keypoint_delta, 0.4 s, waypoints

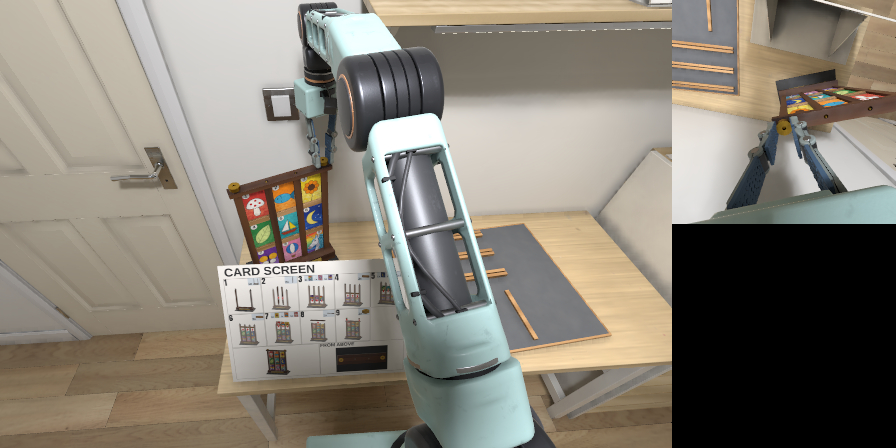R -32 453 663, 0 100 0, -86 0 -51, 23. Base. Camera 831, 0 72 69, 100 0 0

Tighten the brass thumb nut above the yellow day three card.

R500501500481500471519500529
